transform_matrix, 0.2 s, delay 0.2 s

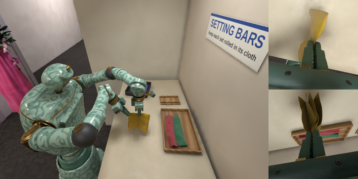R 509 -9 184, 54 2 -84, -3 100 1, 4. L 583 -9 183, -1 0 -100, 4 -100 0, 4. Base. Camera 616 -607 786, -8 82 -57, 100 5 -5
right matrix: -0.844 -0.031 0.535 0.509 -0.023 1.000 0.022 -0.009 -0.536 0.006 -0.844 0.184; gripper: 0.004
left matrix: 0.999 0.040 -0.010 0.583 0.040 -0.999 0.002 -0.009 -0.010 -0.002 -1.000 0.183; gripper: 0.004
base: 0.000 0.000 0.000

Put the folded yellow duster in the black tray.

right matrix: -0.844 -0.030 0.535 0.510 -0.022 1.000 0.022 -0.009 -0.536 0.006 -0.844 0.185; gripper: 0.019
left matrix: 0.999 0.041 -0.009 0.584 0.041 -0.999 0.002 -0.009 -0.009 -0.002 -1.000 0.183; gripper: 0.001
